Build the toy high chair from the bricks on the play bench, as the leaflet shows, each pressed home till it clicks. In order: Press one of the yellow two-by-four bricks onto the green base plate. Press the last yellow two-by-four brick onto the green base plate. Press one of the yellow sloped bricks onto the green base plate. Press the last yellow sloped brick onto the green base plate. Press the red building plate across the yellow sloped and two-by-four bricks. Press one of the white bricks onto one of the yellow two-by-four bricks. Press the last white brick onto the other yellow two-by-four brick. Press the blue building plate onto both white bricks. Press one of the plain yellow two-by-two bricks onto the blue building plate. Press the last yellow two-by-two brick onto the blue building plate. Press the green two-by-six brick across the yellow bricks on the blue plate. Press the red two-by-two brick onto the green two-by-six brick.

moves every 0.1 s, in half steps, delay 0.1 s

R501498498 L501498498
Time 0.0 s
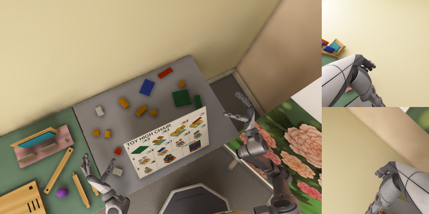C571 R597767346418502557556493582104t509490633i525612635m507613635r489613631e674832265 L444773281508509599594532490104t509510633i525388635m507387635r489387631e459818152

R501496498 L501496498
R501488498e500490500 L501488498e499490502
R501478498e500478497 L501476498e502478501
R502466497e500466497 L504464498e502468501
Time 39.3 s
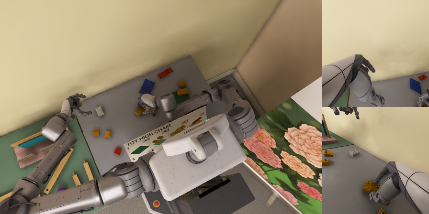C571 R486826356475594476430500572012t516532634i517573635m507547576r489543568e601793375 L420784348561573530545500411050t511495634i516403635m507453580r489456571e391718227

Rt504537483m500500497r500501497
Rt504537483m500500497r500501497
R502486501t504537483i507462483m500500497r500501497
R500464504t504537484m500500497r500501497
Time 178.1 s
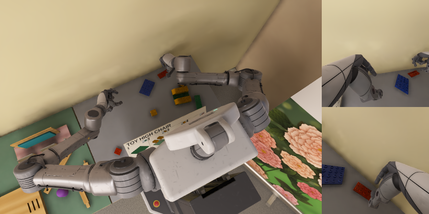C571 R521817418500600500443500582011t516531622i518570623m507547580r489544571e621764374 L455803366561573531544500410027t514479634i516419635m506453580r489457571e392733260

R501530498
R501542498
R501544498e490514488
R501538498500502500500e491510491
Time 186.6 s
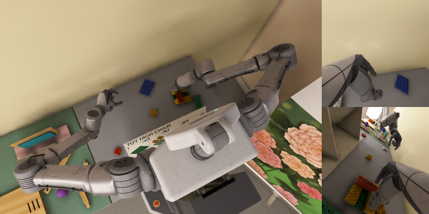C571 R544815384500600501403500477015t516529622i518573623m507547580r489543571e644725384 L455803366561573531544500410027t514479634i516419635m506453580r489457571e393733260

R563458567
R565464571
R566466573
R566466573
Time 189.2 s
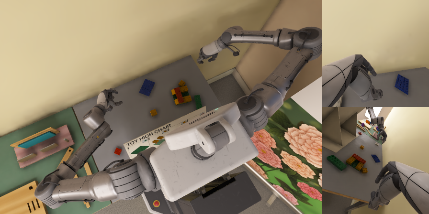C571 R576798420500600501403500477015t516529622i518573623m507547580r489543571e653696382 L455803366561573530545500411027t514479634i516419635m506453580r489457571e406757245

hold
hold
hold
L496476503500502500500t500501500i500499500
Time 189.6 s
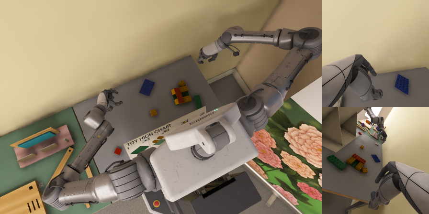C571 R576798420500600501403500477015t516529622i518573623m507547580r489543571e653696382 L455803366561573531545500411027t514479634i516419635m506453580r489457571e409761243

L494454508499506502500
L490442515497516505500
L489442521497528510500
L489444521496534512500
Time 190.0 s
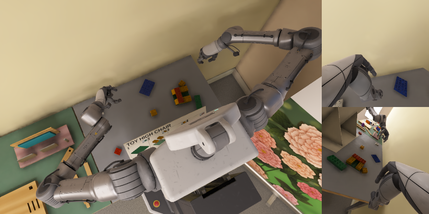C571 R576798420500600501403500477015t516529622i518573623m507547580r489543571e653696382 L454796368561574527540500408028t514480634i516419635m506453580r489457571e404754247

L488448519496536512500
L489450517496536512500
L490450515498536513500
L491452513498536513500
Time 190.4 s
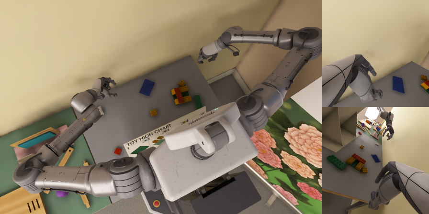C571 R576798420500600501403500477015t516529622i518573623m507547580r489543571e653696382 L452786372559580510516500401029t514480634i516418635m506453580r489457571e392731261

L490456511500536513500
L490458502500536513500
L494462490500538513500
L500476478501538512500
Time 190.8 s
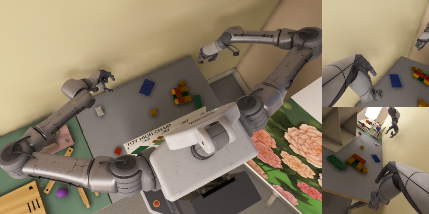C571 R576798420500600501403500477015t516529622i518573623m507547580r489543571e653696382 L450778374552585495490501400029t514480634i516418635m506453580r489457571e388710272

L505492467504536511500
L508504462504536511500
L508512462504536513500
L508518466505536512500
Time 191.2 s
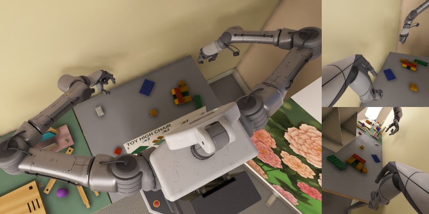C571 R576798420500600501403500477015t516529622i518573623m507547580r489543571e653696382 L450775368542589485465501406029t514480634i516418635m506453580r489457571e388704274

L508520466505536512500
L508522466506536510500
L506524465506536510500
L502526465506536510500
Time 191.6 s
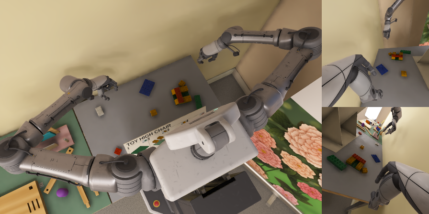C571 R576798420500600501403500477015t516529622i518573623m507547580r489543571e653696382 L451780361530593480442501419029t514480634i516418635m506453580r489457571e388706274

L496530467509536509500
L490534470509536509500e503512508
L485540472509536509500
L474546480508534506500
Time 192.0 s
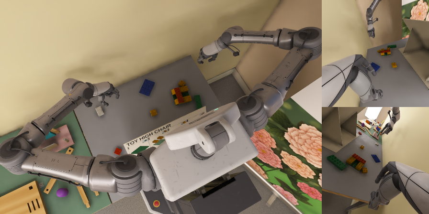C571 R576798420500600501403500477015t516529622i518573623m507547580r489543571e653696382 L450786354518596479422500437029t514480634i516418635m506453580r489457571e388709274

L461554489508528506500
L441562502505518503500
L429568512
L427568517
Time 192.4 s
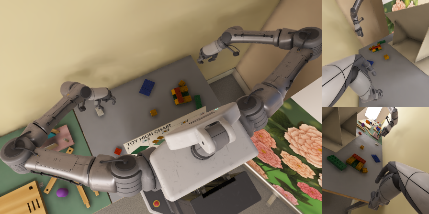C571 R576798420500600501403500477015t516529622i518573623m507547580r489543571e653696382 L441798352510598482411500454029t514480634i516418635m506453580r489457571e389715275

L433560518
L451546513
L470532507
L486518502501500503500
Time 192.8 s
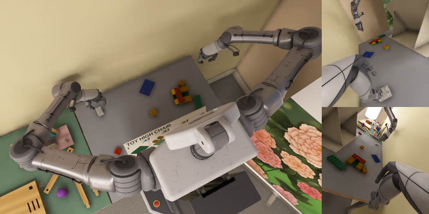C571 R576798420500600501403500477015t516529622i518573623m507547580r489543571e653696382 L428811356511598481411501454029t514480634i516418635m506453580r489457571e392723279

L494508499e503500513
L496502498
hold
hold
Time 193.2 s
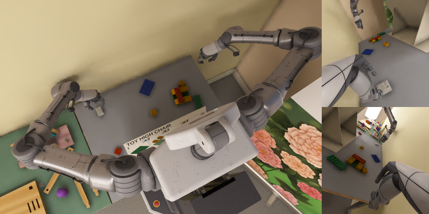C571 R576798420500600501403500477015t516529622i518573623m507547580r489543571e653696382 L426814356510598482411500454029t514480634i516418635m506453580r489457571e393724280

hold
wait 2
L502514496
L504530493
L505542489500498500500
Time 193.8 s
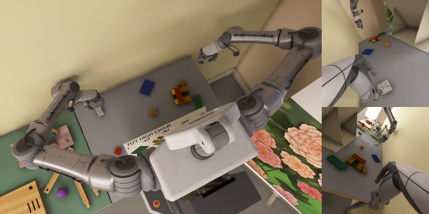C571 R576798420500600501403500477015t516529622i518573623m507547580r489543571e653696382 L425815356510598482411500454029t514480634i516418635m506453580r489457571e393725280

L503544490
L502536492
L504526493
L503514495
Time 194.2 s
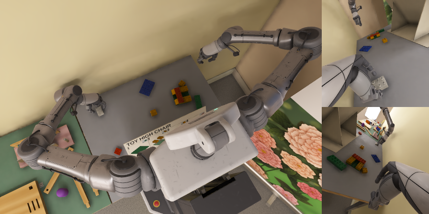C571 R576798420500600501403500477015t516529622i518573623m507547580r489543571e653696382 L426823355510598482412500453029t514480634i516418635m506453580r489457571e395730280

L502506496
L499502497
hold
hold
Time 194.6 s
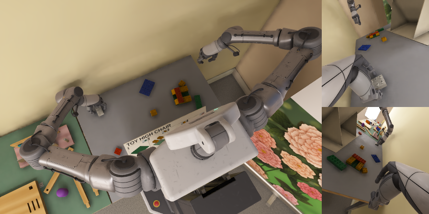C571 R576798420500600501403500477015t516529622i518573623m507547580r489543571e653696382 L426826354510598482412500453029t514480634i516418635m506453580r489457571e395732280

L501498498
Lt500499500i500501500
Lt501496500i500504500
hold
Lt501496500i500505500
Li500504500
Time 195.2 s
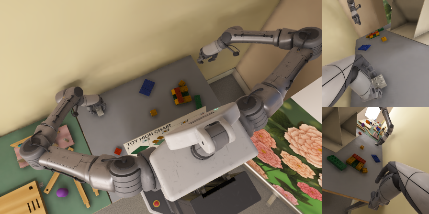C571 R576798420500600501403500477015t516529622i518573623m507547580r489543571e653696382 L426826354510598482412500453024t514477634i517422635m506453580r489457571e395732280

Lt500497500i499504500
Lt500497500i499505500
Li500505500
Lt500497501i500505500
